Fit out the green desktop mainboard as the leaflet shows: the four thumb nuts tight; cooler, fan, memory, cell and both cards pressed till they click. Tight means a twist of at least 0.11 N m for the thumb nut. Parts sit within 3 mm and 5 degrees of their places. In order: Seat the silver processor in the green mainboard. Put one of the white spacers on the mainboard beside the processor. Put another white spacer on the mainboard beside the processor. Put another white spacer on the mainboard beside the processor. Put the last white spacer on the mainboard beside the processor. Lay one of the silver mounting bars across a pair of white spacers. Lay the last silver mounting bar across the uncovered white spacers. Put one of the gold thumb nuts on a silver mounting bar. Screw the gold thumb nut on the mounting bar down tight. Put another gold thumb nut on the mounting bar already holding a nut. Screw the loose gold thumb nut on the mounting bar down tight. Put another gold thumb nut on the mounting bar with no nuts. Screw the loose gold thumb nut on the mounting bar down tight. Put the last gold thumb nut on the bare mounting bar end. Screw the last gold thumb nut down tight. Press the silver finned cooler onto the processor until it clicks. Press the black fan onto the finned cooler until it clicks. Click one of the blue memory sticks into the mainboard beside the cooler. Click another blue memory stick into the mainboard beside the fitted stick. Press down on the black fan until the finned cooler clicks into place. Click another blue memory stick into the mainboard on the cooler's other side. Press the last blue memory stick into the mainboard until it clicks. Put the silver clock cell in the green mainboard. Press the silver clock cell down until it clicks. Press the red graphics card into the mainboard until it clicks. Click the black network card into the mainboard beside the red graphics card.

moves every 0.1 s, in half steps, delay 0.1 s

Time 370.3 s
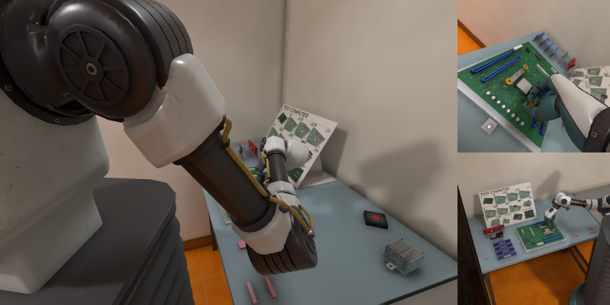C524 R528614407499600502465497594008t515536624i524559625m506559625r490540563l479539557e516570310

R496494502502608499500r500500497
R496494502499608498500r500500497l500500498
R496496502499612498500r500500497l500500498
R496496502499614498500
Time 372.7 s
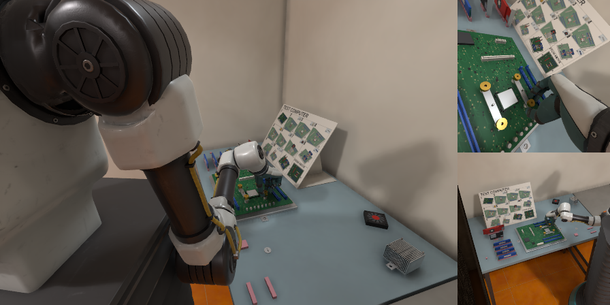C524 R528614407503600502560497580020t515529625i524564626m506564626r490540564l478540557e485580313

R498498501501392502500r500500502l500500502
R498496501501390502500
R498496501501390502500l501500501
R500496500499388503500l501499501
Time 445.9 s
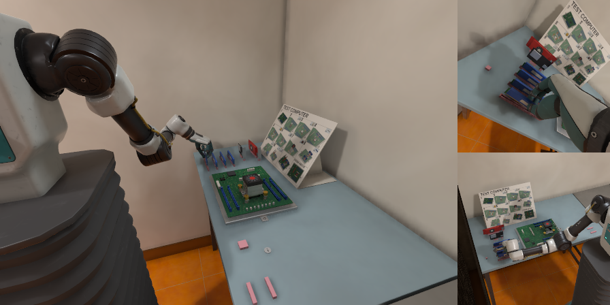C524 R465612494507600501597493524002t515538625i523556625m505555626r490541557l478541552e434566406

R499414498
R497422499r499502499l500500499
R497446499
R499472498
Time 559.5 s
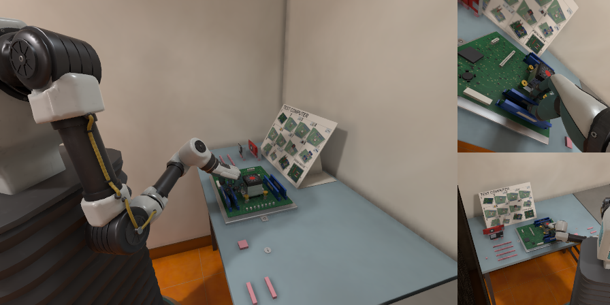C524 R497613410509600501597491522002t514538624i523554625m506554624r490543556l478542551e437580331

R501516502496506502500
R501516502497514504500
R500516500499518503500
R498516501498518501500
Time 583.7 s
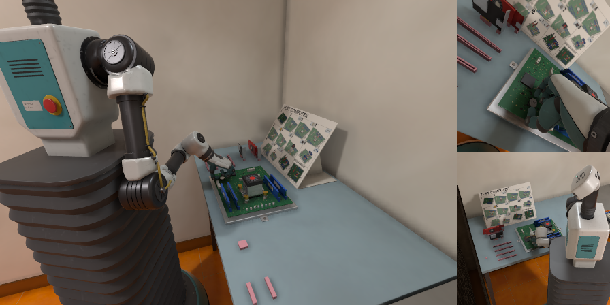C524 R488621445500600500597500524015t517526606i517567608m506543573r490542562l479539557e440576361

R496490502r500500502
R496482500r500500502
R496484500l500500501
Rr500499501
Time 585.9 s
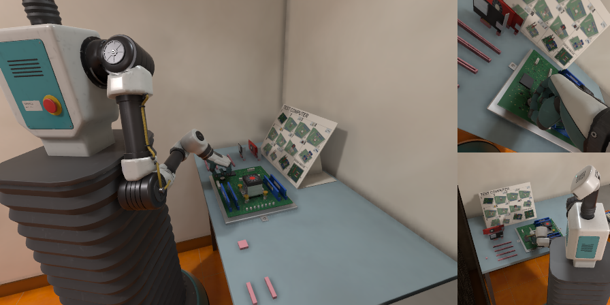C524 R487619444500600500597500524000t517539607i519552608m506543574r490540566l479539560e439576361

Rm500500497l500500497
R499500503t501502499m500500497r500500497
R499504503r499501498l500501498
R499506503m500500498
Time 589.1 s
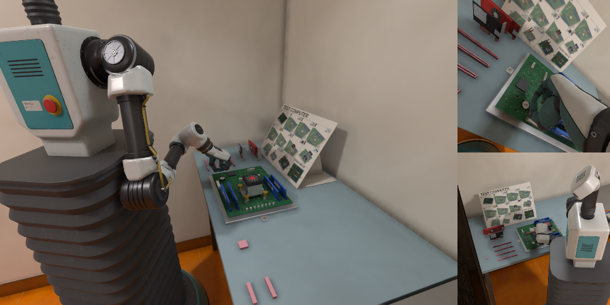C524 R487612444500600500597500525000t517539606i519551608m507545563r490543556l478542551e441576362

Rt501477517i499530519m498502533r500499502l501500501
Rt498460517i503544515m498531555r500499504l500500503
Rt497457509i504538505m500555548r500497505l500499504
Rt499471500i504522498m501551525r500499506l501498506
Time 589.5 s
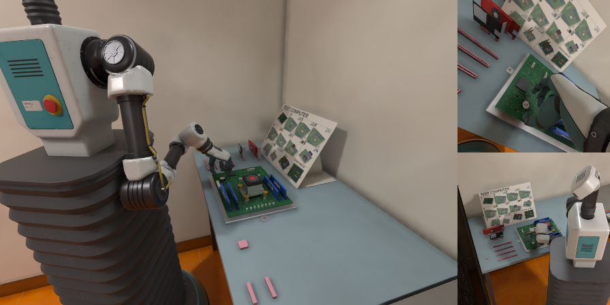C524 R487612444500600500597500524051t516508625i520589627m505558613r490541560l478541554e440576362

Rt499487498i503510498m501529505
Rt500496499i502505498m501516500r500501503l501499503
Rr500500502
hold
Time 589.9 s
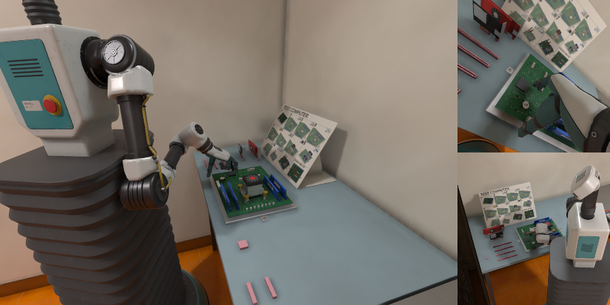C524 R487612444500600500597500524096t515488623i523603625m506603626r490541565l479539559e441576362

R503496510t500510501i501491500m500489500
R511492523t500512501i501490500
R524486546t500515501i500490500m500489500
R536482567t500513500i500491499m500489499
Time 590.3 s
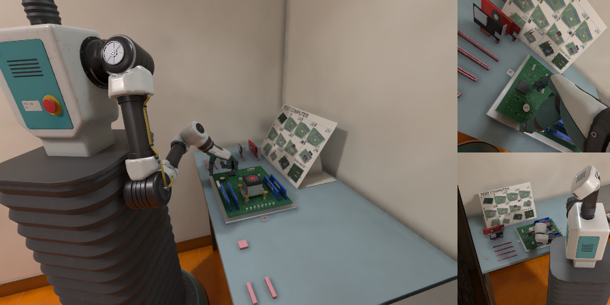C524 R489611447500600500597500524081t515498624i524593626m506595626r490540566l479539559e442577364

R546478587t500513500i500489500m500488500
R554474598499500498500t500512500i500489500m500488500
R556472602t500511500i500488500m500488500
R558470603501500497500t500510500i500488500m500488500
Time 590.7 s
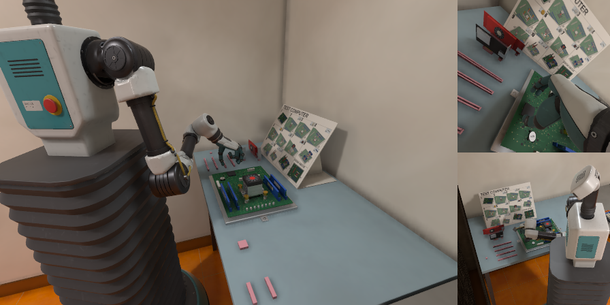C524 R498608464500600500597500525052t515514624i524580626m506581625r490540566l479539559e452579380

R556472604501500497500t500509500i500493500m500489500
R558472603t500502500i500494500m500495500
R556472604501500497500t500503500m500497500
R558472603t500501500i500498500
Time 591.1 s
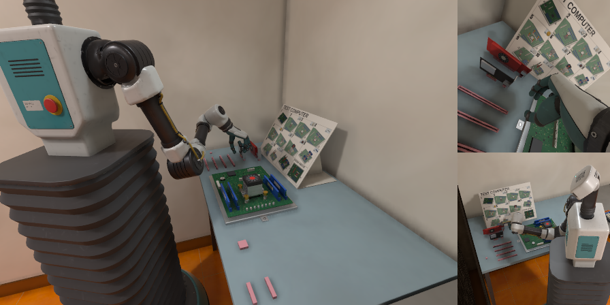C524 R510603484501600500597499524033t515522624i524570626m506569625r490540566l479539559e460578401

R558476603503500496500t500506499i500497499m500496499r500500499l500500499
R558482603t500502500i500499500m500499500r500500499l500501500
R556490599i500501500m500501500r500500501l500500501
R551500593501500497500i500501500r500500501l500500501
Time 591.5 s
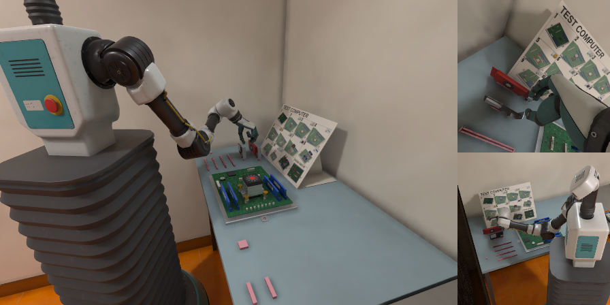C524 R522599504502600500597498524027t515526624i524567625m506567625r490540565l479539559e464570423

R539512572m500501500
R521526543
R508526516
R499516503
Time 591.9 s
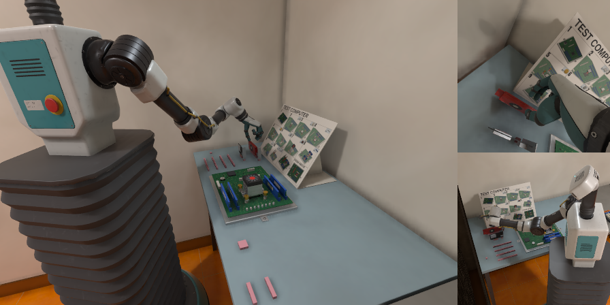C524 R530603517502600500597498524028t515525624i524568625m506568625r490540566l479539560e466560439

R497502499
hold
hold
hold
hold
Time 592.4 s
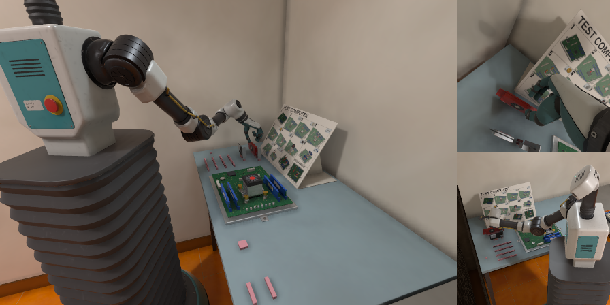C524 R530604517503600501597497524028t515525624i524568625m506568625r490540566l479539560e466560439

R498496496
R497494495
hold
hold
hold
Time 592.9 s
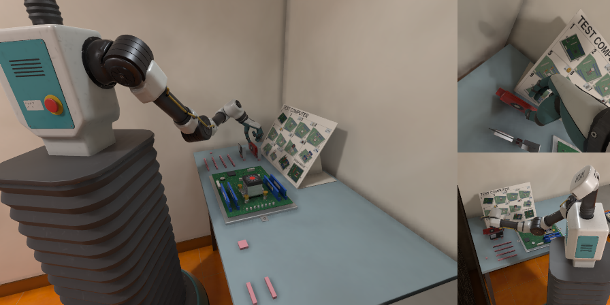C524 R530604516503600501597497524028t515525624i524568625m506568625r490540566l479539560e466560439

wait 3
R499512498
R499526498
R496534497
R497528499
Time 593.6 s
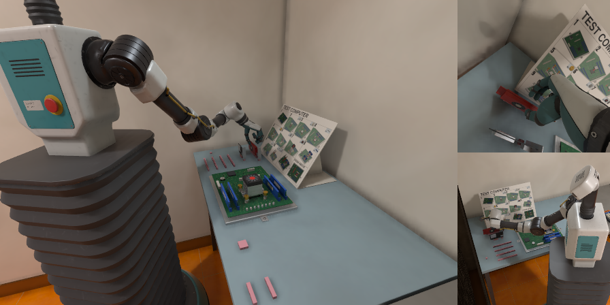C524 R530608516503600501597497524028t515525624i524568625m506568625r490540566l479539560e466560439

R496522497
R497514499
hold
hold
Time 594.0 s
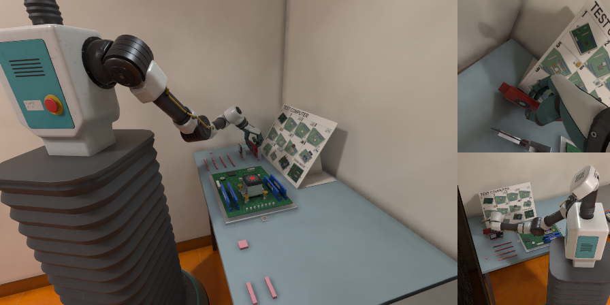C524 R530612516503600501597497524028t515525624i524568625m506568625r490540566l479539560e465560439

hold
Rt500505500i500496500m500495500
hold
Rt500505500i500496500m500495500
Rt500505500i500496500m500495500
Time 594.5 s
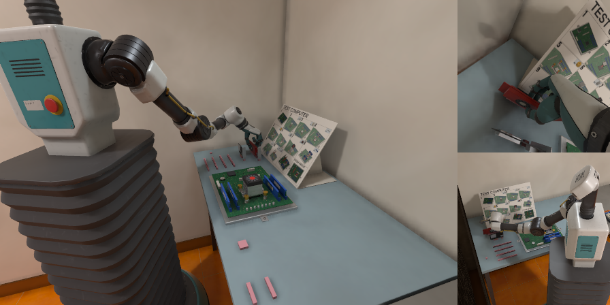C524 R530612517503600501597497524020t515529624i524565625m506564625r490540566l479539560e465560439

Rt500504500i500496500m500495500
Rt500505500i500496500m500495500
Rt500505500i500496500m500497500
Rt499500500i500495500m500500499
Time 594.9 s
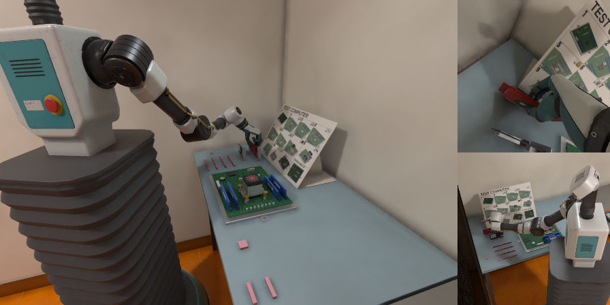C524 R530612517503600501597497524012t515533625i524560625m506560626r490540566l479539560e465560439

Rt500505498i499498499m500497498
Rt501514495i499495498m500493497r500500497l500500498
Rt502522492i498492496m499490496l501500497
Rt502522492i498490497m499489496r500500497
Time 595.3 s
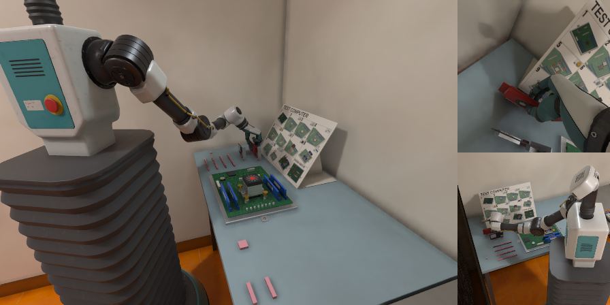C524 R530612517503600501597497524010t515535624i524559625m507559625r490540565l478539559e465560439

Rr500500497l501501497
Rm500489495r500500497
Ri499490496r500500497l500500498
Rr500500497l500500498
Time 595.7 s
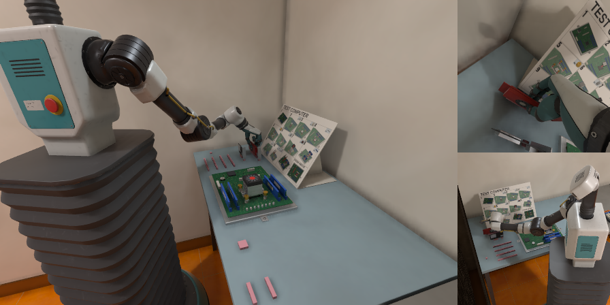C524 R530612517503600501597497524009t515535624i523559625m507559625r490540561l479540555e465560439

hold
Rr500501497l500501498
R497488499
R497476499
R497460499r500501499l500501498
R499448498
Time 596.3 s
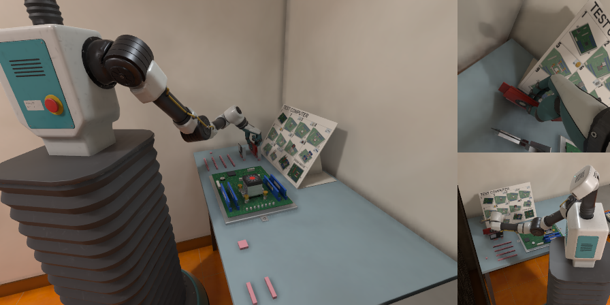C524 R530611517503600501597497524009t515535624i524559625m507559625r490541557l479541552e465560439

R499446498
R499448498r499501499
R497464499
hold
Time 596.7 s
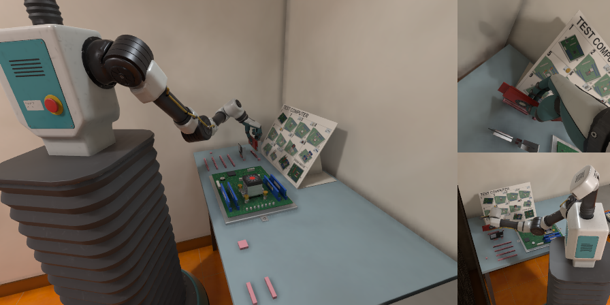C524 R530602516503600501597497524009t515535624i524559625m507559625r490542556l478542551e466560439

hold
hold
B501502496
B503508485
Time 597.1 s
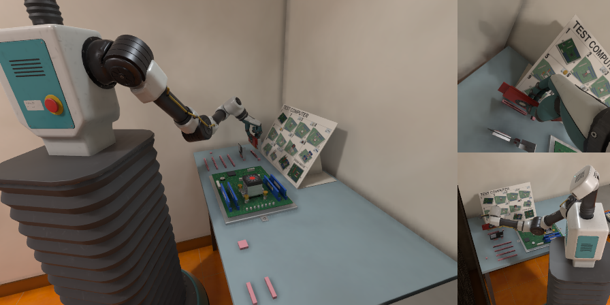C524 R530601517503600501597497524009t515535624i524559625m507559625r490542556l478542551e466560439

B506516468
B510525451
B513531439
B515536431
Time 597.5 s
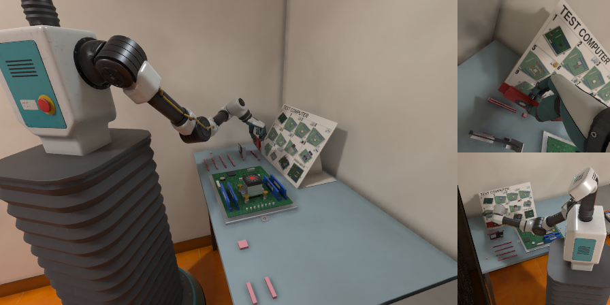C524 R535601506503600500599497514009t515535624i524559625m507559625r490542556l478542551e464560436

B516537428
R501498497 B516536428
B514533434
B512528444
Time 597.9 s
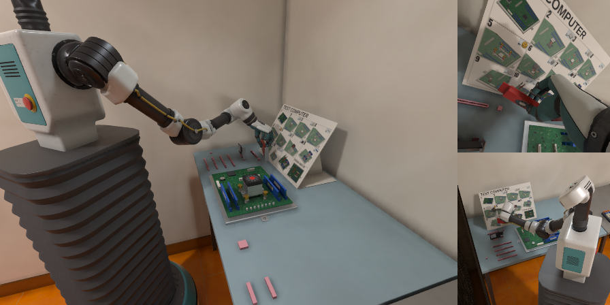C524 R540600485503600500600497494009t515535624i524559625m507559625r490542556l478542551e457560430

B509521458
B505512476
hold
hold
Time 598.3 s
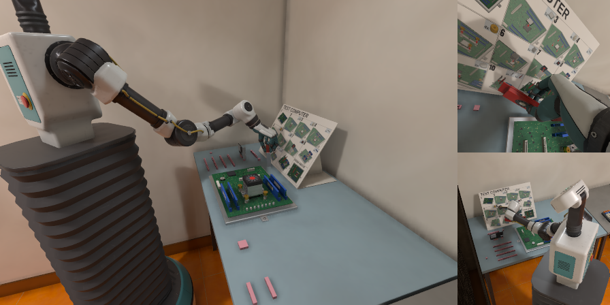C524 R542601473503600499599497484009t515535624i524559625m507559625r490542556l478542551e453560426

hold
Rt503521492r500501500
R493494503499500498500
hold
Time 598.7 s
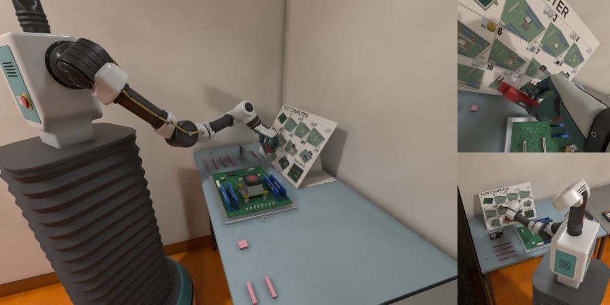C524 R543601472503600500599497484009t516535624i524559625m507559625r490543556l478542551e453560426

hold
R499494498
hold
hold
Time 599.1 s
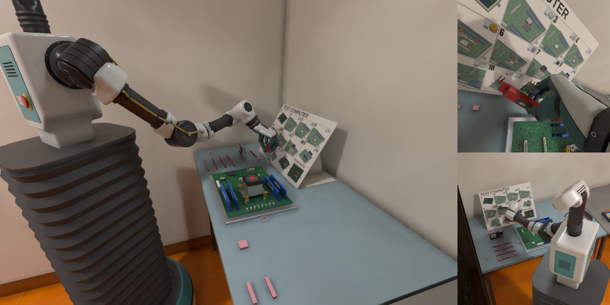C524 R542601473503600499599497484009t516535624i524559625m507559625r490543556l478542551e453560427

hold
R488494488500478500500
R477496475500454500500
R472496465498440501500
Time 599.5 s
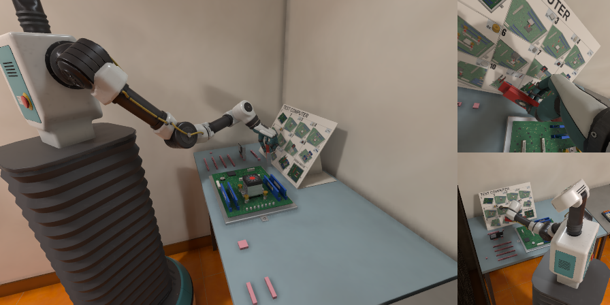C524 R541601472503600499600497492009t516535624i524559625m507559625r490543556l478542551e453561425

R472494465500438500500
R473494466500438500500
R473496466500438500500
R472496469499438503500
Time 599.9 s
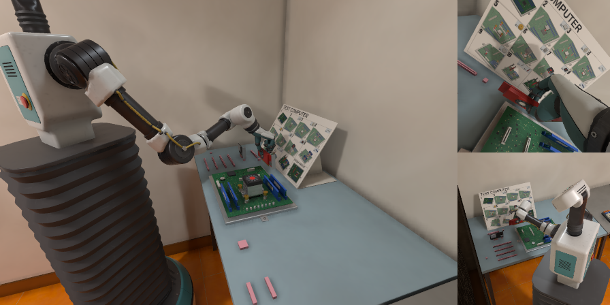C524 R536601465503600500594497533009t516535624i524559625m507559625r490543556l478542551e452567407

R472494469499440503500
R472494469499440503500
R472494469501440502500
R474494468501438502500
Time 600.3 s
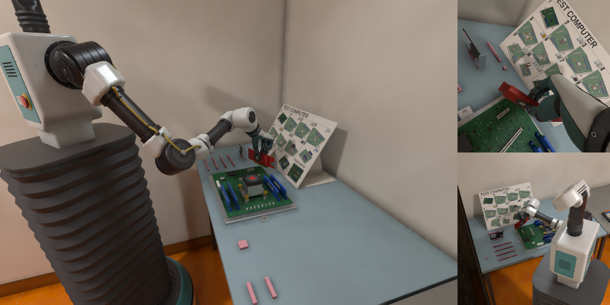C524 R531601459502600500573498568009t516535624i524559625m507559625r490543556l478542551e455566389

R473496466501438502500
R473496466498440501500
R474496468498440501500
R475494470499440503500
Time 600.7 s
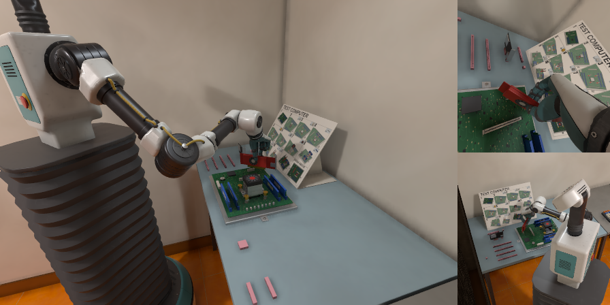C524 R526601453502600500540499592009t516535624i524559625m507559625r490543556l478542551e461557373

R474496468499438503500
R473498466499438503500
R474500468501440502500
R479504475501450502500
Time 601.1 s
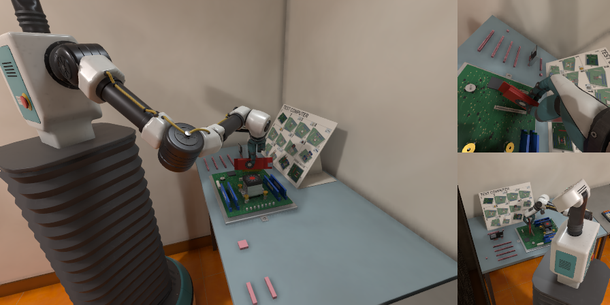C524 R521601447501600500499500600009t516535624i524559625m507559625r490543556l478542551e466549367

R484510481499460503500
R490508489499476503500
hold
R497496499500498500500
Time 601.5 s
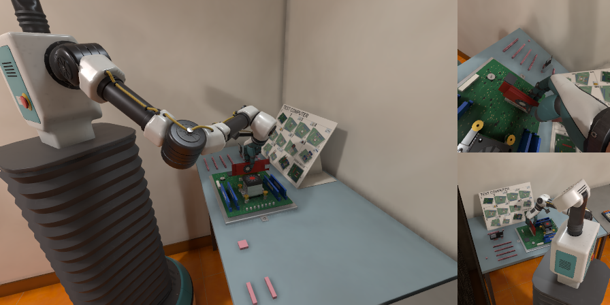C524 R518603444500600500476500597009t516535624i524559625m507559625r490543556l478542551e468547367

hold
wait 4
R498498501
R500502500
R499506498501500497500
